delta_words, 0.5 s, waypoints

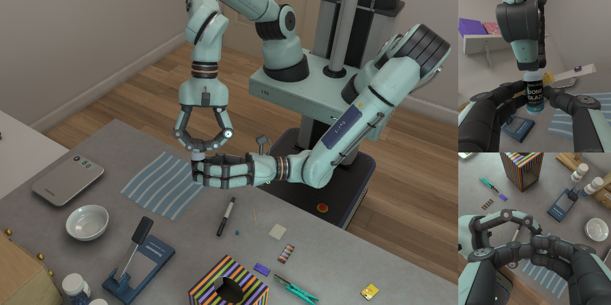R -64 644 688, -6 91 -40, -100 -7 -3, 0, tips 0 -9 156, 15 2 156, -15 4 156. L -62 686 672, -99 -10 -8, -12 40 91, 29, tips 0 26 176, 15 -26 178, -15 -25 178. Camera 843, 0 69 73, 100 0 0

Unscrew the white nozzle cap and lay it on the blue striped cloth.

R left 1 up 1 tipaway 0 open 17t500487503i500515504m500519505 L right 1 down 1 tipaway 0 close 15t500478492i500519493m500518494
